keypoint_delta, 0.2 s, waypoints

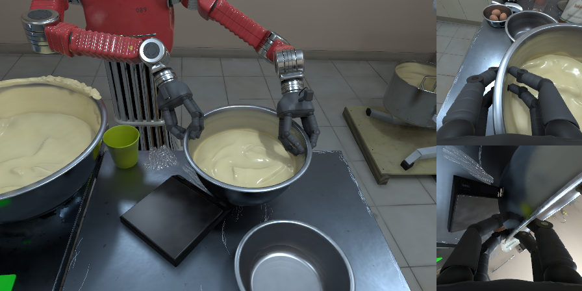R -45 542 654, 44 63 -64, 84 -54 6, 0, tips 19 -5 146, 18 8 146, -18 9 147, -18 -6 145. L 239 548 618, 13 65 -75, -98 -2 -19, 0, tips 18 6 145, 18 -7 146, -18 -6 145, -18 7 145. Camera 713, 3 66 75, 100 -5 0

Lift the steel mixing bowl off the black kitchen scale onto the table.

R530516504511495502510495504t500525485i500465476m500463473r500533477 L533515516505499500514500504t500478487i500535476m500533477r500466478
